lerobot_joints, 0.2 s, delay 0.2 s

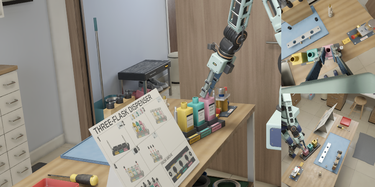R joints 24 22 -20 127 80 20 -101, 443 -289 165, 48 -13 -87, -26 -97 1, 23. Torso joints 438. Base. Camera -198 1443 694, 46 -84 -27, -88 -46 -8
{"j1.pos": 24.4, "j2.pos": 22.2, "j3.pos": -19.8, "j4.pos": 127.2, "j5.pos": 80.1, "j6.pos": 20.0, "j7.pos": -100.7, "grip.pos": 16, "t1.pos": 438.4, "forward.pos": 0.0, "left.pos": 0.0, "turn_left.pos": 0.0}

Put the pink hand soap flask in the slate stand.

{"j1.pos": 24.8, "j2.pos": 22.7, "j3.pos": -19.4, "j4.pos": 127.1, "j5.pos": 81.4, "j6.pos": 20.0, "j7.pos": -102.1, "grip.pos": 1, "t1.pos": 438.3, "forward.pos": -0.1, "left.pos": 0.1, "turn_left.pos": 0.0}
